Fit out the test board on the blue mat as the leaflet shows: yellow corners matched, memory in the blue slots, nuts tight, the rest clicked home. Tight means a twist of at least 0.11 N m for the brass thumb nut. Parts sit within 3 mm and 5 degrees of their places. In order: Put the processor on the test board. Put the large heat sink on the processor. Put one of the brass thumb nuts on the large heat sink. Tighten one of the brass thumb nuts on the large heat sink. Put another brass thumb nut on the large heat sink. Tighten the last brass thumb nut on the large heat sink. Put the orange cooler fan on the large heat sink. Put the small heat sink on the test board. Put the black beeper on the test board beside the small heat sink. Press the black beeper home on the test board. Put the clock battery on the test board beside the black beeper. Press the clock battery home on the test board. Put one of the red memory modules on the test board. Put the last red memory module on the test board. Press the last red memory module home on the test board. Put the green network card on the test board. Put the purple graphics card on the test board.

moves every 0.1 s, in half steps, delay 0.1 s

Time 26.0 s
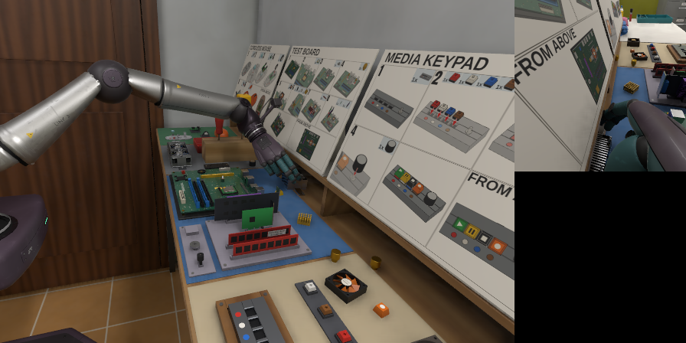C522 R529585452559580514523500403074t515502625i524592625m506591625r490540567l479539560e415526430

R511512501500500500500
hold
hold
R499500498
hold
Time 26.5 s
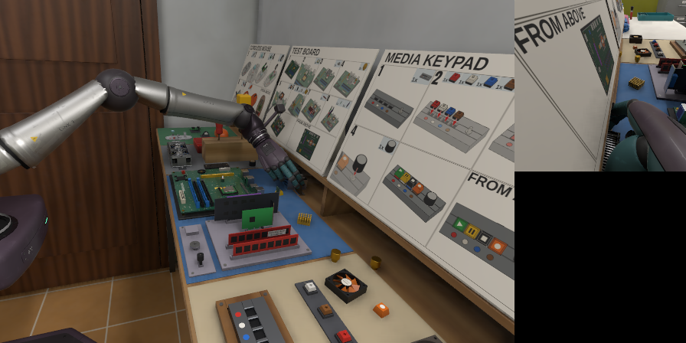C522 R531587452559580513522500403074t515502625i524592625m506591625r490540567l479539560e416528430

Rt500511500i500488500m500488500
hold
Rt500510500i500489500m500488500
Rt500498500i500500499m500499500
Rt501514498i499494499m500493498r500500498l500500498
Rt502532494i499486498m499486496r500500497l501500497
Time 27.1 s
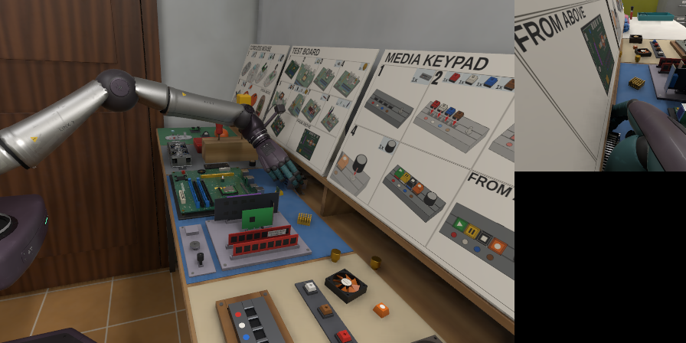C522 R531587452559580513522500403058t515509625i524582625m507581626r490540566l478539560e416528430

Rt503543489i498480497m499480494r500500497
Rt503541489r500500497l501501497
R497494497t503543487i498476496m500477493r500500497
R497488497t503542488i499477496r500500497l500500498
R492478496t503539489i499479496m499479494r500500497l500500498
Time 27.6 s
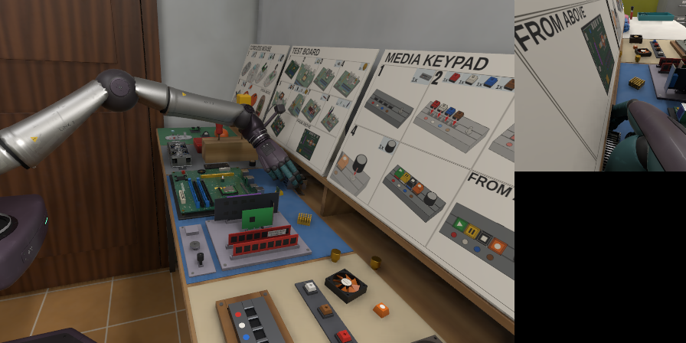C522 R531587452559580513522500403053t515512624i524580625m507581625r490540561l479540555e416528430

R484468495t503535492i499481497m499481495l500500498
R479466492t503530494i499484498m499483496r500501497l500501498
R477468493t502526495i499486498m500485497l500501498
R483476493t502524496i499487498m499487497
Rt502522497i499488499r499501498l500501499
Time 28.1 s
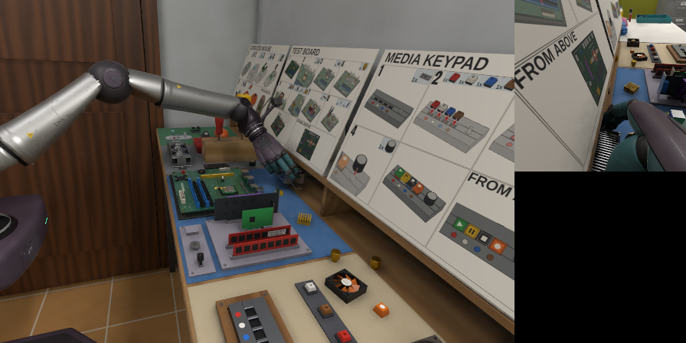C522 R528582452559580514522500403054t515511624i524580625m507581625r490541558l479541552e414524430

Rl500501499
Rt503527496i499487499m500486497r500501499
Rt503532494i499485498m500484497r500502499
Rt503535492i498483497m500483496
R497496497
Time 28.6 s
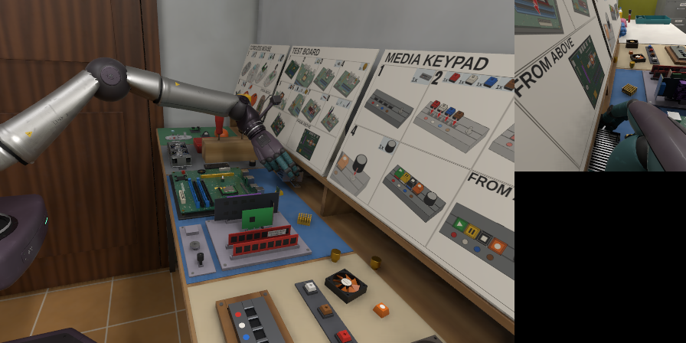C522 R527581451559580513522500403054t515511624i524580626m506580626r490543556l478542551e412522429

R490490495
R476482489t503533493i499484497
R449472478500498500500
R423464468502496499500t503531494i499485498m499485496e435418474
R403456457t503529495i499486498e417402463
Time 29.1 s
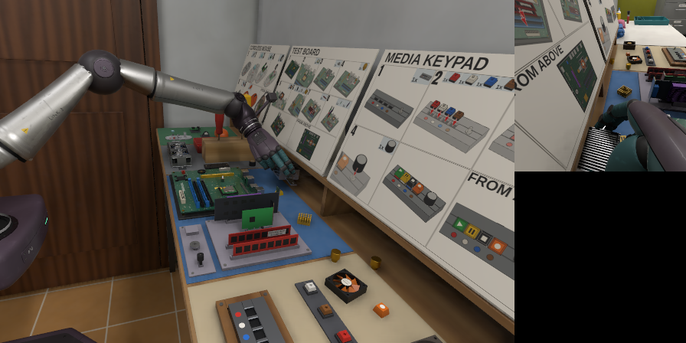C522 R523578450559580514523500403054t515511624i523580625m507580626r490543556l478542551e409518429

R391454453502496499500t503528495m499486496
R386452450501496502500t502527495i499487498
R383454449501496502500
R384456446501496502500i499486498
R384462444500496500500t502530495
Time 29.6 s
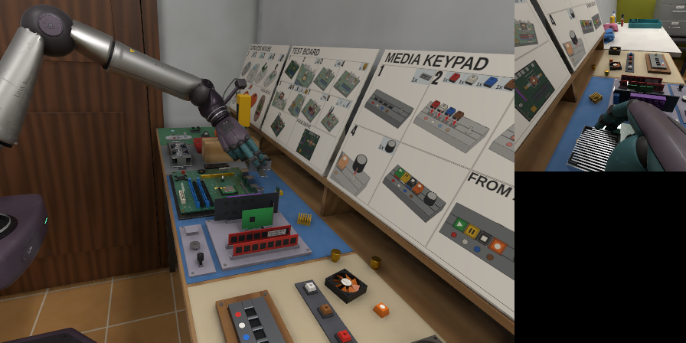C522 R498568439558579517527501404054t515511624i523580625m506580625r490543556l478542551e387495417

R383474442500496500500
R389486441500496500500
R421506447501496502500
R460524458501496502500t502531494i499485498m500485496
R505542477501496502500t502532494
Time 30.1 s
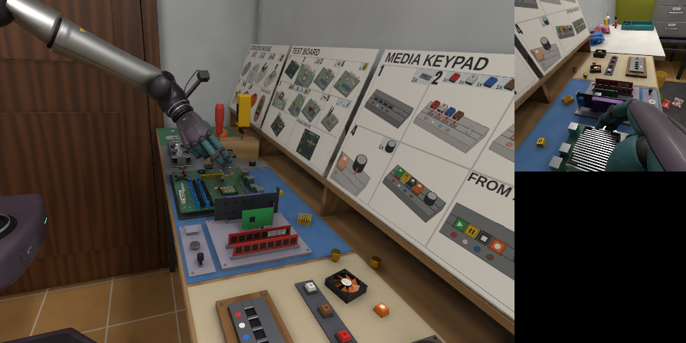C522 R479566429558579519529501404054t515511625i523580625m506580625r490543556l478542551e373487404

R533548492
R535546499500498500500
R523536499
R508522498
hold
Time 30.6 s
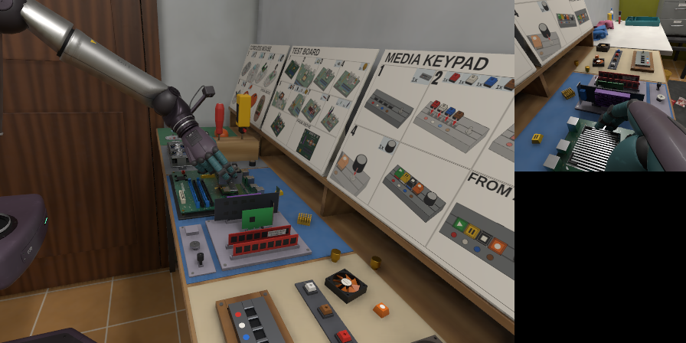C522 R484575428557579520531501405054t515511624i523580625m506580625r490543556l478542551e377489408

hold
hold
R499498498499498498500t501531494
R499498498500498494500
R499500498500496492500
R497500499500496492500
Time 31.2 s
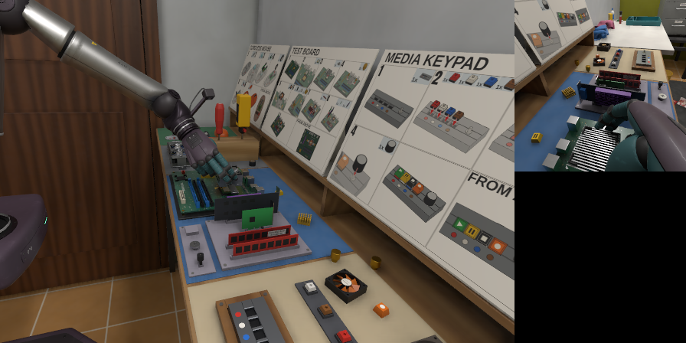C522 R484576428558579520532501405054t515511624i523580625m506580625r490543556l478542551e377489409

R497504499
R497508497
R499510496
R499512498
R499514498
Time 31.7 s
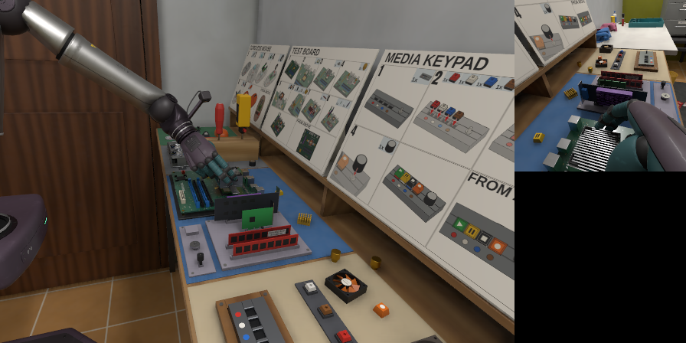C522 R484577428560577521534499406054t514511624i523580625m506580625r490543556l478542551e377490410

R499516498
R499516496
R499516496
hold
hold
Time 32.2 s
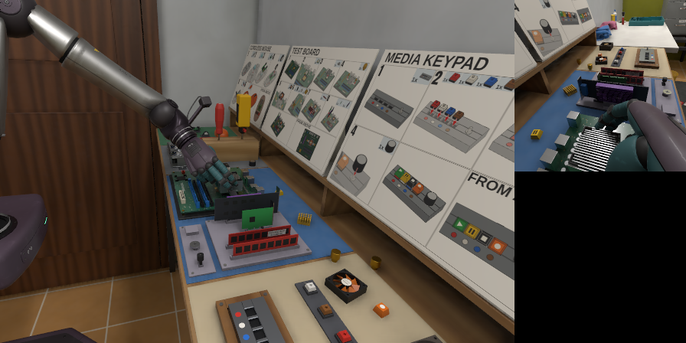C522 R484581428560577521534499406054t514511624i523580625m506580625r490543556l478542551e378490412

R497500499
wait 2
Rt501516498i500492499m500492498
Rt499500500i500499500m500499500
Rt500498500i500502500m500502500
R499500498t500496500i500504500m500504500
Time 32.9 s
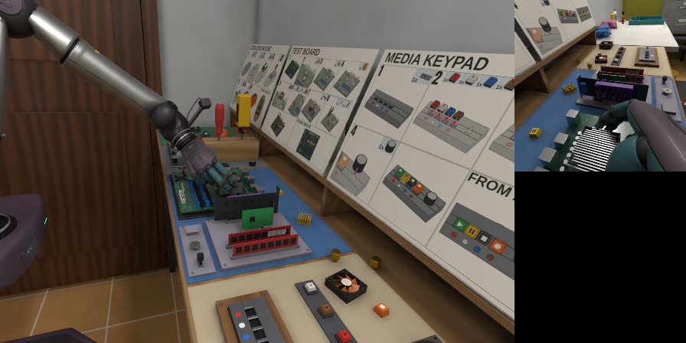C522 R484581428560577521533500406056t515510624i524580625m506580625r490543556l478542551e378491412

Rt500494500i500508500m500508500r500499502l500499501
Rt500495500r500496503l500500503
Rt500499500i500504500m500504500r500499505l500499503
Rr500499504l501498506
R499490498r500501505
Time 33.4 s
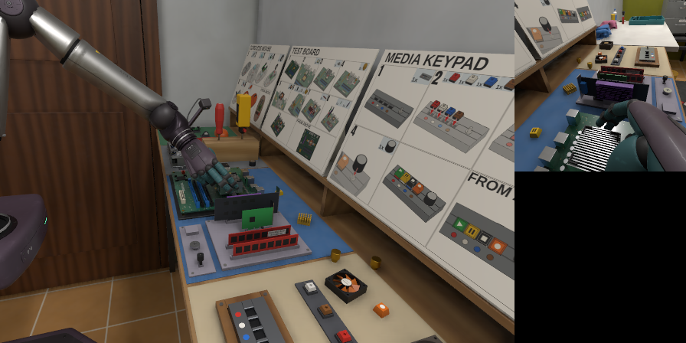C522 R484582428560577521534499406070t515504624i524589625m506589626r490541560l478541554e378491412

R499478498l500500503
R512462486t500503500i500499500m500498500r500500504l500500502
R533450464501500502500t501510500i500495500m500495499r500499501l501500500
R559446442499500504500t500505500i500498500m500498499r500499502l501499501
R578446423498500507500t500510500i500495500m500495500r500500499l500500499
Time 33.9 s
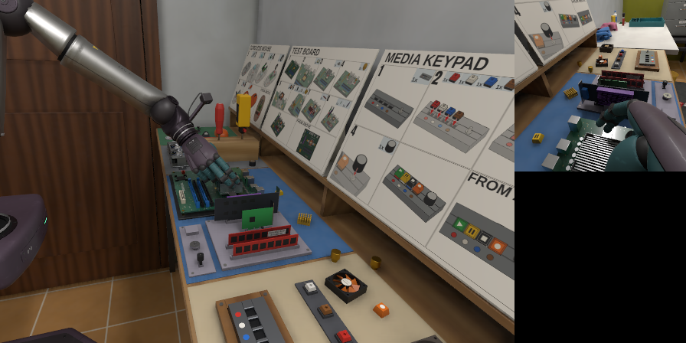C522 R486577426560577521534500406064t515508624i524587625m506586625r490541565l478539559e377490410

R590454413498500507500t500509500i500494500m500494500r500500497l500500498
R594460407498500507500t500499500i500497500m500498501r500500501l500500501e555508474
R598466404498500507500t500504500i500496500m500497500r500500501l500500501e564512476
R600474404498500507500t500497500i500499500m500499500r500500502l500500502e570518476
R601482401498500507500t500502500i500499500e575524478
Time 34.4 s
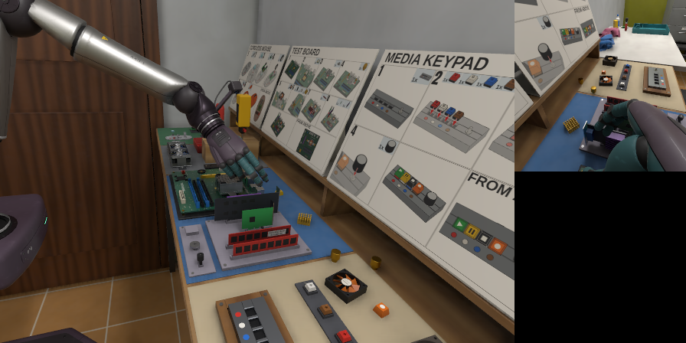C522 R504568410556580520533500406051t515515625i524581626m506581625r490540565l479539559e386490404

R601490401498500507500t500499500i500498500m500498500r500500501e583530476
R599496402498500507500t500503500m500499500e585536471
R600502404497500505500t501512498i500494499m500494499r500500498l501500498e590542465
R600512404498500507500t500503500i500495500m500495500r499500500l501500500
R600522404498500507500t500502500i500498500m500498500r500500501
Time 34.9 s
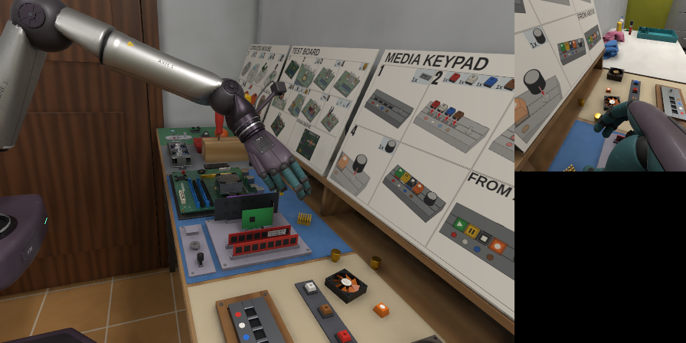C522 R525566390551584518533500406042t515520624i523577625m506578625r490540566l479539559e403496399

R596534405496500508500t500510498i500494499m500495499r500500499l500500499
R594544407495500506500t500502500i500498500m500498500r501500500l500500501
R590550413497500505500t501511498i500493499m500493499r500500498l500500499
R587552418497500505500t500499501i500500501m500500501r500500501l500500501
R573550433499500504500t500510498i499495499m500495499r500500499l500500499
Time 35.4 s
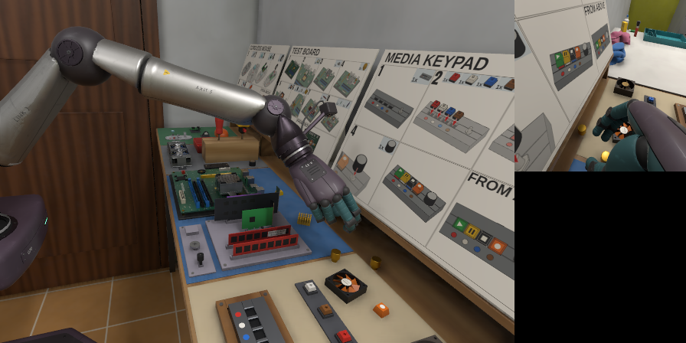C522 R547574369546587516533500406024t516530623i524569625m506570624r490540565l479539559e427514388

R552544458t499493502i500501501m500500501r500500501l500500501
R529532480t499493501
hold
hold
hold
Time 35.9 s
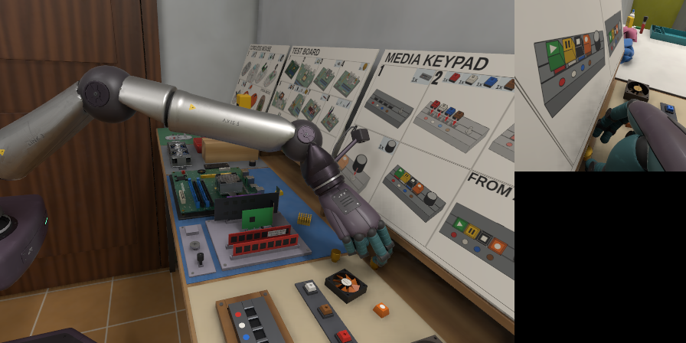C522 R556582362544588516534500406029t515525624i523569626m506569625r490540566l479539560e434523384

hold
hold
hold
R499498503
hold
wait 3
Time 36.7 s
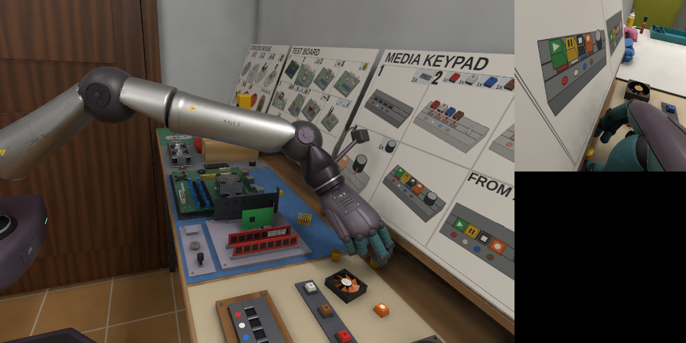C522 R556582363545588516533500406030t515524624i523569626m506569625r490540566l478539560e434524384

R503510501
R507522502498500501500
R512534505
R514534504
R511526503500500500500
R507514502
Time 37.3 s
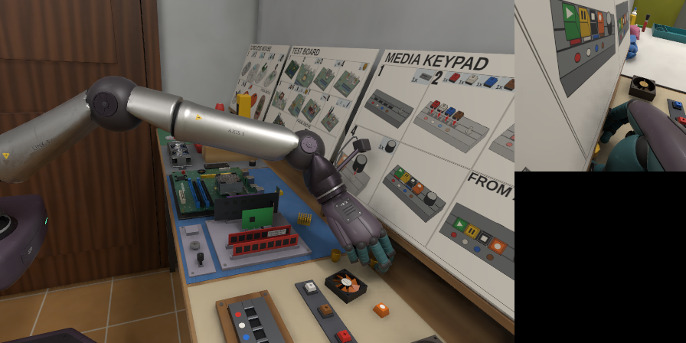C522 R559587364544588515534499406030t515524624i523569626m506569625r490540566l479539560e436527385

hold
hold
hold
Rt500512500i500488500m500488500
Rt501505499i500497499m500498499
R497498499t500504500i500495499m500496499
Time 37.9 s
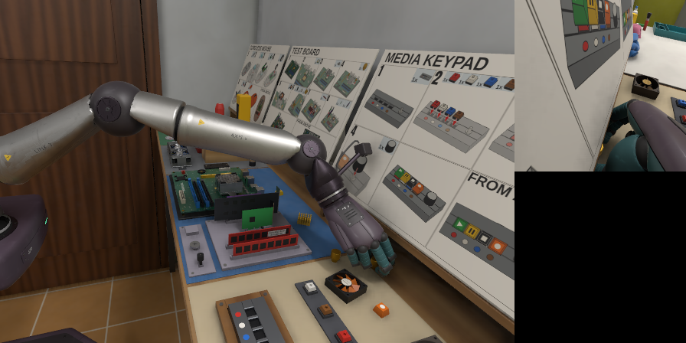C522 R559589364544588515533500406025t515526624i524567626m506567626r490540566l479539560e437529385

Rt500503500i500495500m500495500
Rt500502500i500496500m500496500
Rt500504500i500495500m500495500
Rt500505499i499498499m500499499
Rt501512497i499495498m500496498r500501498l500500498
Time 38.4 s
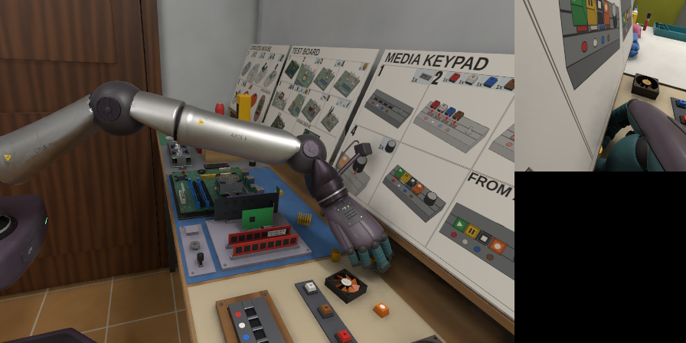C522 R559589364544588515533500406014t515531624i524560626m506560625r490540566l479539560e437529385

Rt502518494i498492497m500493497r500500497l501500497
Rt502516494i499492497
R497492499t502516494i499491497m499492496r500500497l501501497
R495482497m499491496r500500497
R491470497l500500498
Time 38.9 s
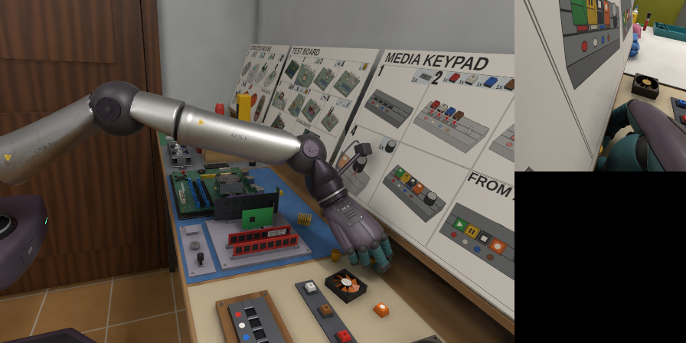C522 R559589364544588515533500406011t515534624i524560625m506560625r490540562l479539556e437529385

R484464497i498491497m500492497r500500497l500500498
R484468497
R489478497r500501497l500501498
hold
hold
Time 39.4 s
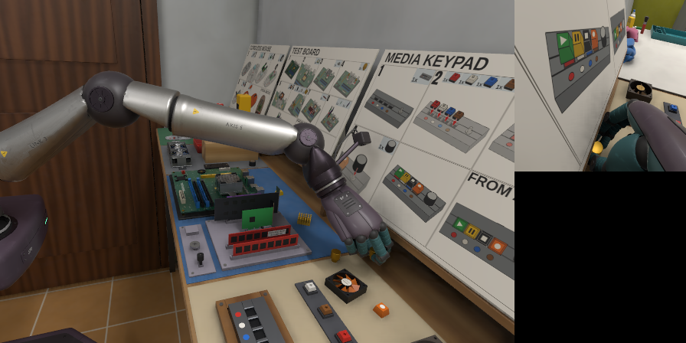C522 R557583363544588515533500406011t515534624i524559625m506560625r491541558l479540553e435525385

Rr499501499l500501499
hold
R496496501
R489490504498496501500r500501499l500500499
R478482509494490500500
R457470524483476499500
R435462539474464498500
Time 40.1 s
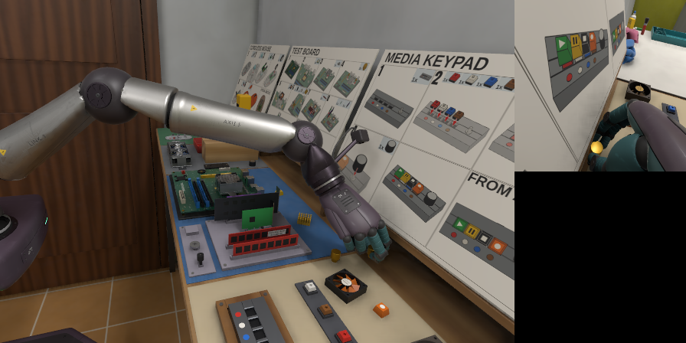C522 R555581364544589515536498407011t515534624i524559625m506560625r490542556l478541551e432520386

R416454554465452496500
R406450561463446497500e399398532
R402450562461444497500e395408527
R402450562462444499500
R402454567466440500500
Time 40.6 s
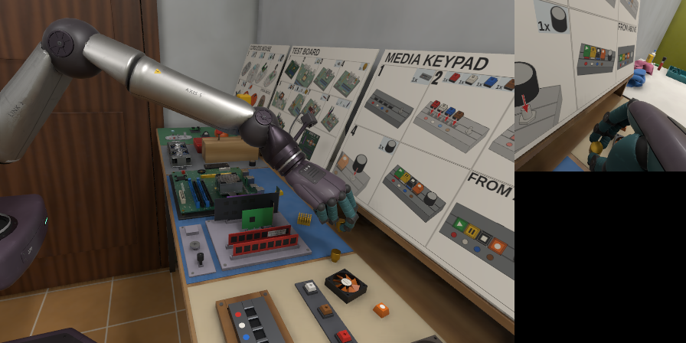C522 R540573373542590509562478425011t515534624i524559625m506560625r490543556l478541551e416503392

R405460570472438505500
R407470571480436510500
R412478572488436516500
R418486574497438524500
R425488574503438529500
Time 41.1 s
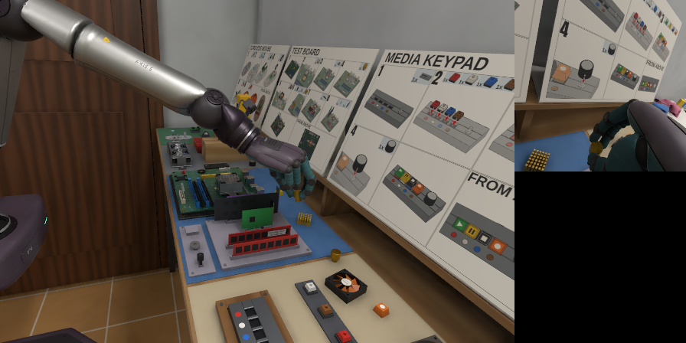C522 R519566389533594509590471467011t515534624i524559625m506560625r490543556l478541551e394489381

R428492577506438532500
R430492579508436531500
R431494580510436532500
R431494580512436532500
R432498584512436530500
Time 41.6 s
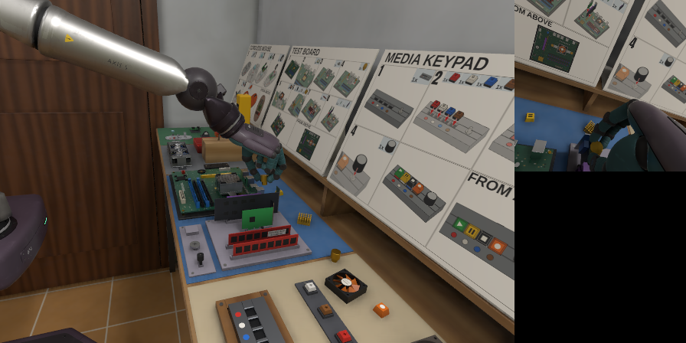C522 R503565405506598520599492509011t515534624i524559625m507560625r490543556l478541551e393490362

R435502588513434527500
R437510593515434522500
R441516598519434519500
R443522604521434514500
R447524605523434512500
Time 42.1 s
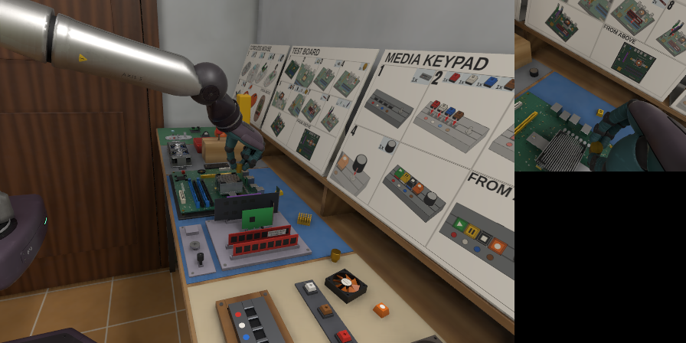C522 R490567422481595524587505549011t515534624i524559625m507560625r490543556l478541551e401495354

R453528599522440510500
R460528586519448509500
R471530560513466507500t502515495m499491496r500501500
R483528533508480504500
R492520513
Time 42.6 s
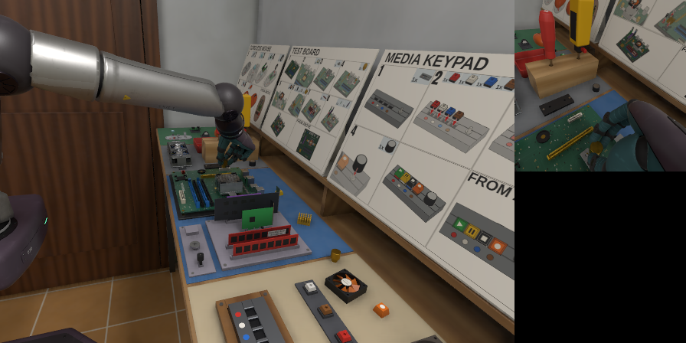C522 R480573441464590525560502580011t515534624i524559625m506560625r490543556l478541551e416508351

R497510503502498499500
hold
hold
hold
hold
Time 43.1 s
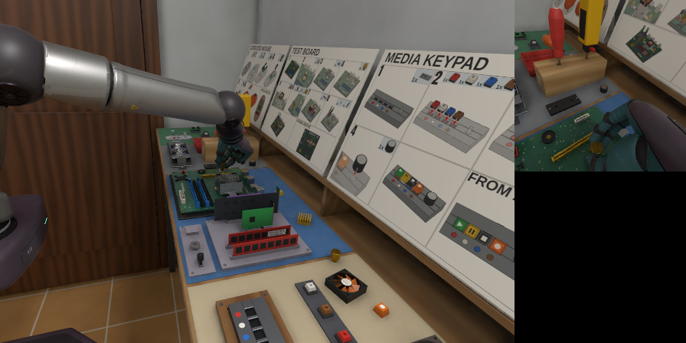C522 R479575443463590525558501582011t515534624i524559625m506560625r490543556l478541551e418510350

hold
R499500496
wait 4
R498498501499500496500
R499498503498500494500
R499504503498500494500
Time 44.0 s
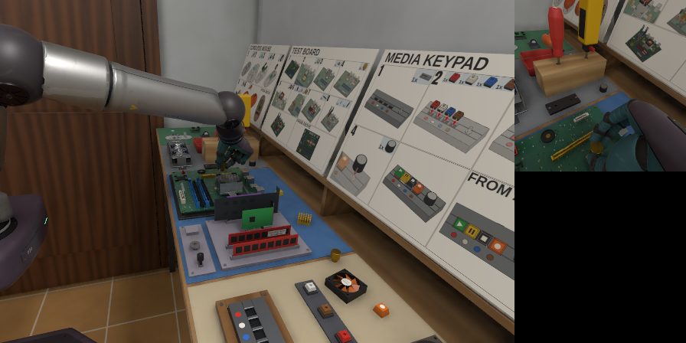C522 R479576443464590525558500582011t515534624i524559625m506560625r490543556l478541551e418510350

R498510501499500496500
R500514500
R500516500
R500518500
R497518499
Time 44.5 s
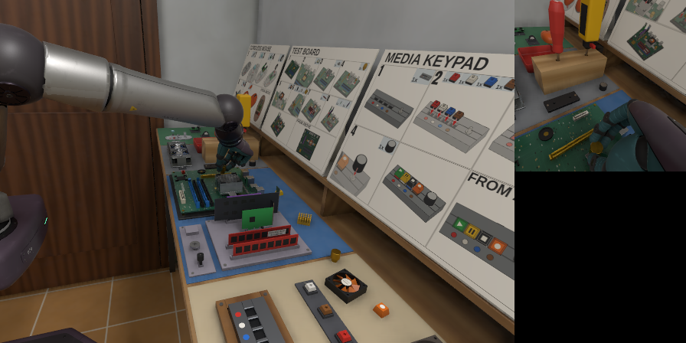C522 R480578443466591524558500582011t515534624i524559625m506560625r490543556l478541551e418510350

R497512499
hold
hold
hold
R497498497500530500500
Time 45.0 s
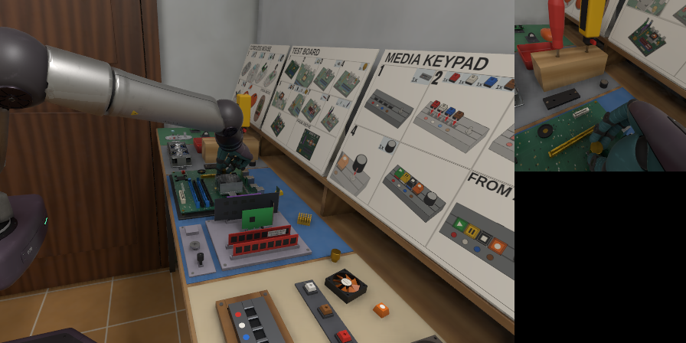C522 R480580443466591524558500582011t515533624i524559625m506559625r490543556l478541551e419511350

R494498495500558500500
R492498496498582501500
R491500497498590501500
R491502497498592501500
R491500497499588498500
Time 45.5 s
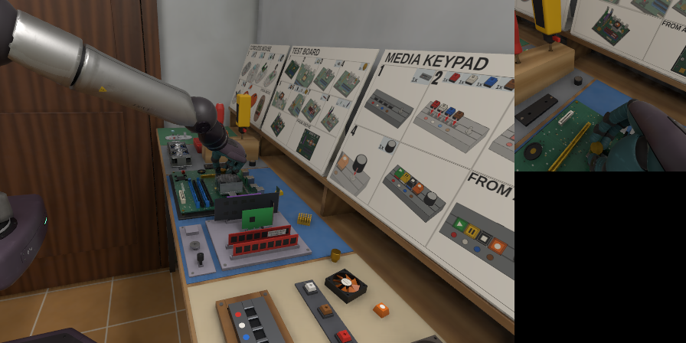C522 R479581443481591537590501543011t515533624i524559625m506559625r490543556l478541551e403495360

R492498496501562497500
R495498497501534497500
hold
R497498499
hold
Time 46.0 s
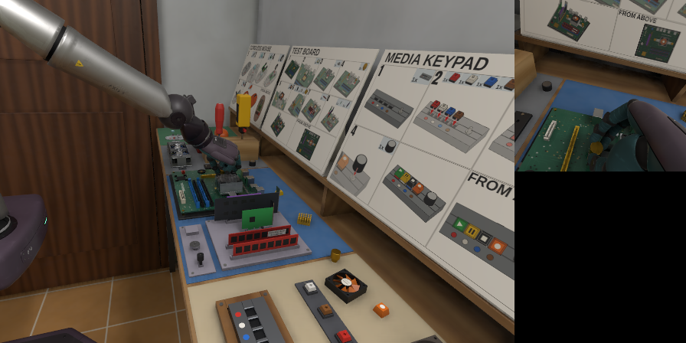C522 R479580443493591541599500517011t515533624i524559625m506559625r490543556l478541551e393488373

hold
Rt501508498i499496499m500496498
Rt500499500i500499500m500499500
Rt500498500i500502500m500502500
Rt500496500i500504500m500504500
hold
Rt500498500
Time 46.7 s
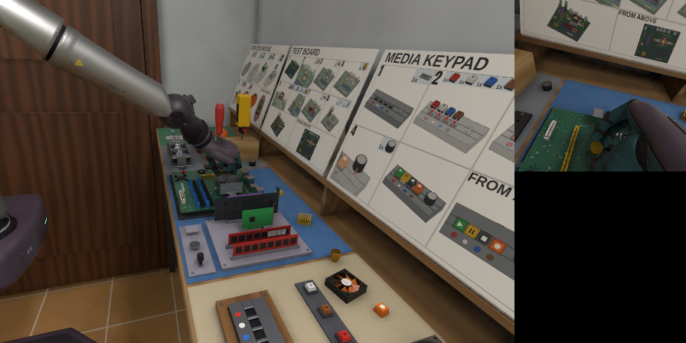C522 R479580443493591541599500517019t515529624i524563626m506563625r490543556l478541551e393488373

Ri500503500m500502500r500499502l500499501
Rr500498506l501498505
R498496501493482492500m500502500r500499504l500499504
R499494503480448477500t500499501r500497504l500499503
R499492504468414466500r500498504l500500502e554536418
R499492504461392462500e572552404
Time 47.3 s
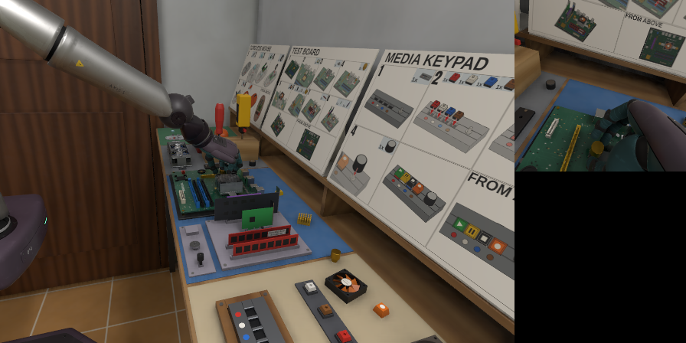C522 R479580443493593537596497526022t514528624i524566626m506566625r490541561l478540555e394489371

R500492506458384467500t501500500l501500502e583566411
R498492507458382473500r500500502
R499494504464382480500l500500502
R501496502477380488500r500501501l500500502
R500498500490380495500
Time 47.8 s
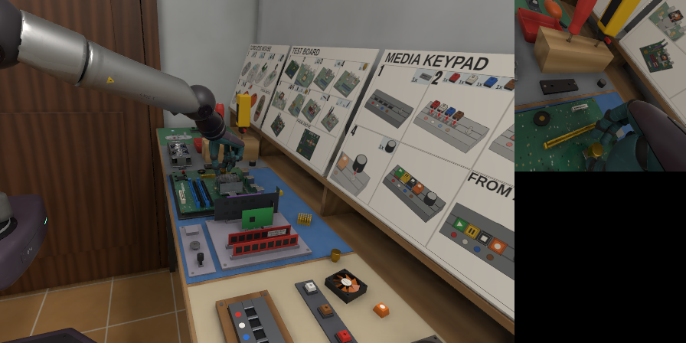C522 R479579443499600502539498592023t515528625i524566626m506566625r490540566l478539558e415505354

R501500497497380499500
R499500498502380499500t500506500i500494500m500496500
R498502501503380501500
R498502501501380502500t500506500i499494500m500496500
R499504503498380501500t500504499i499499499m500496500
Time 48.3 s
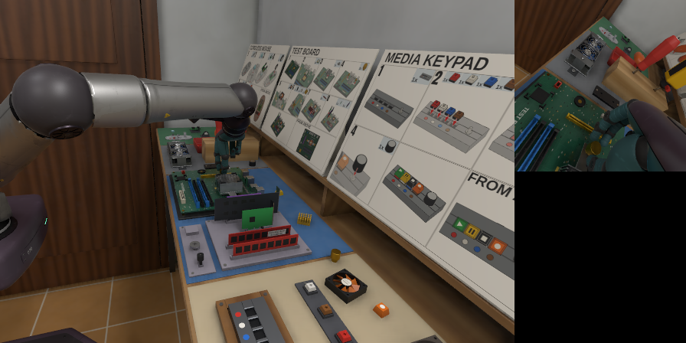C522 R479579443501600500464500593015t515532625i524562626m506563625r490540566l478539559e431523355

R498504501498402501500t500500499m500496500
Rt500505498i499494498m500499499
R496502499498502501500t500512497i499491498m500498498r500500498l501500498
R497500499498566501500t501516496i499490498m500496498r500500497e477472434
R497500499500612500500t501513496i499492498m500497499l501500497
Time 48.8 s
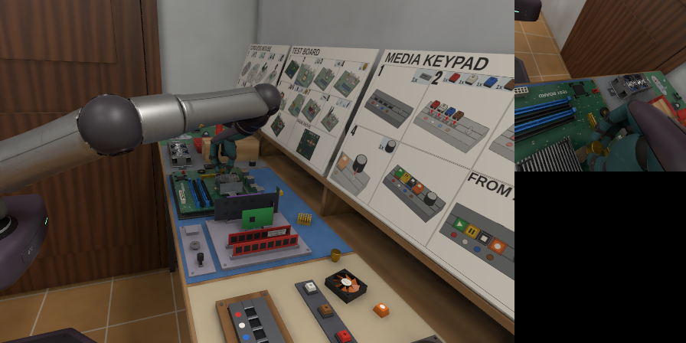C522 R480580443500600500419500558012t515534624i524561625m506560624r490540565l479539559e439533371

R496500499500636500500t502514496i498492498m500496499r500500497
R496500499502644499500t503515495i498491497m500495498r500500497l500500498
R496500499502648499500t503517494i498490496m500494497r500500497l500500498
R496500501502648499500t504517494r500500497l500500498
R494502502502648499500l500501498
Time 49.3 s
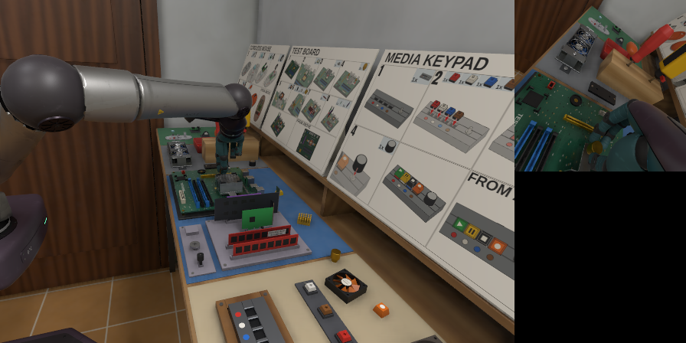C522 R479580443500600499494501600010t514535624i524560626m506560624r490540561l479540555e425516353

R496502501501640497500i498491497m500495498r500501497l500501498
R496502501501626497500
R496502499501614497500e392426637
R496500501501606497500t506518494r499501499l500501499
R496500501501602497500
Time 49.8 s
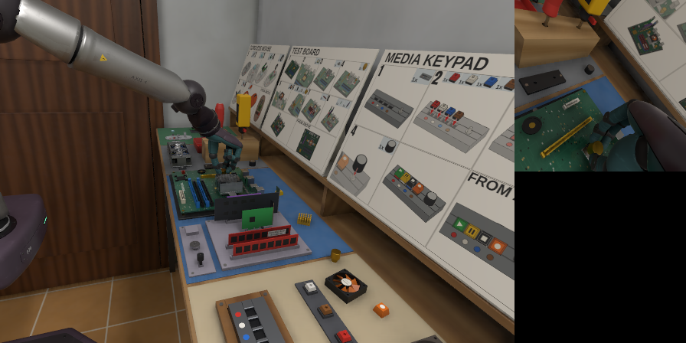C522 R479580443499600499578501563010t513535624i524559625m506560624r491541557l479541552e399491372

R498500501499602498500
R498500501499610498500r500501499
R498500501499624498500
R501500502499636498500e525530593
R501500502499642498500
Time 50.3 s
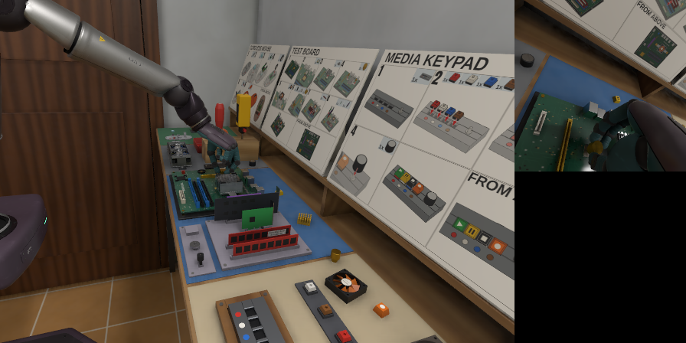C522 R479580443499600500600501492010t514535624i524560625m506560624r490542556l478542551e390488393

R501500502497646499500
R501500502497648499500
R500500500497648499500
R500500500498646501500t507518494r500501500l500500499
R500500500498618501500
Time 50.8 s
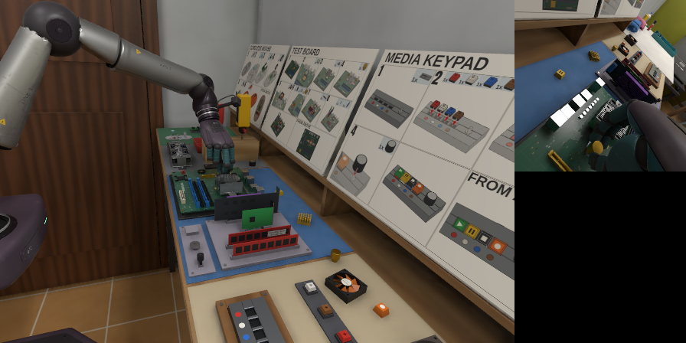C522 R479580444500600501545501411010t514535624i524560625m506560624r490542556l478542551e400500412

R500500500498572501500
R499500498500532500500
hold
hold
R499500498
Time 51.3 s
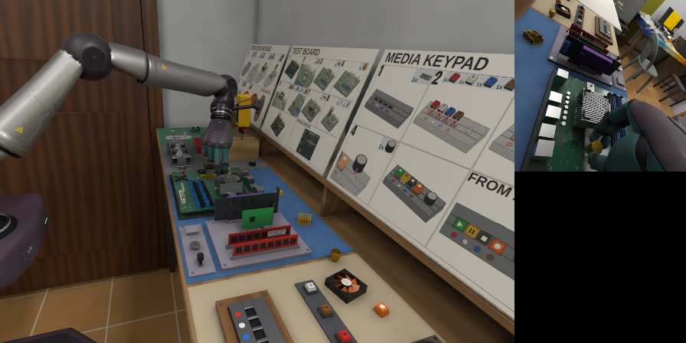C522 R479580444500600500494500400010t515535624i524560625m506560624r490543556l478541551e408510420

Rt504512496i498493498m500496498
Rt501504499i499498499m500499499
Rt500499500i500501500m500501500
Rt500497500i500503500m500503500
Rt501494500i500505500m500505500
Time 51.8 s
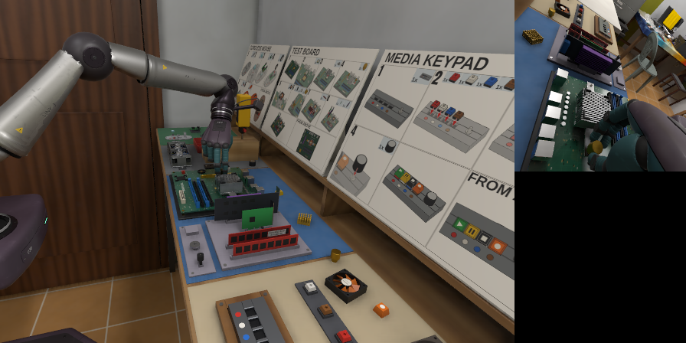C522 R479580444500600500494500400013t514533624i524562626m506561624r490543556l478541551e409510420

Rt501494500i500505500m500506501r500500503l500499501
Rt500496500i500502500m500503501r500498506l501498505
Rm500500501r500496505l501499504
R497498499500490500500r500498505l501499506e500494492
R499496496500450500500i499500500r500499504
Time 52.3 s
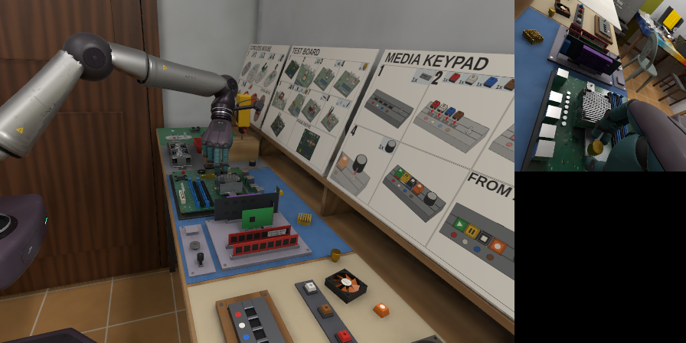C522 R479580444500600500495500400023t515527624i524566626m506566625r490540562l479540556e409510420

R499494496500404500500r500501503l500499504
R497492497500370500500r500500502l500500502
R497492497500356500500
R497496497500352500500m501503500
R499498496500352500500
